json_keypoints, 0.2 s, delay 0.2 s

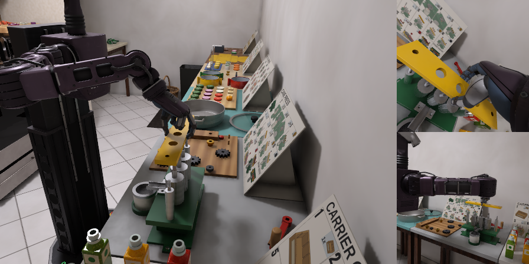R 558 -208 1088, 0 0 -100, 97 26 0, 44, tips 12 11 105, 19 68 106, 6 68 106, -8 36 47, -18 35 43. Base. Camera 862 -798 1408, -35 83 -43, 92 39 2
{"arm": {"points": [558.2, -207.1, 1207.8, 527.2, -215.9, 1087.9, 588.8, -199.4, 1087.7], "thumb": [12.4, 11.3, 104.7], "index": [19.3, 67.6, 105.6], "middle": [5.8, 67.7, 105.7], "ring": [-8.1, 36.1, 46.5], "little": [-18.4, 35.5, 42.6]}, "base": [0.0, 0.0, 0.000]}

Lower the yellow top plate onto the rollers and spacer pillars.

{"arm": {"points": [558.2, -202.6, 1192.2, 534.3, -209.6, 1072.3, 581.9, -196.8, 1072.2], "thumb": [15.5, 48.2, 92.8], "index": [17.8, 48.6, 101.6], "middle": [5.2, 48.9, 100.0], "ring": [-8.2, 36.2, 46.3], "little": [-18.2, 35.5, 42.6]}, "base": [0.0, 0.1, 0.000]}
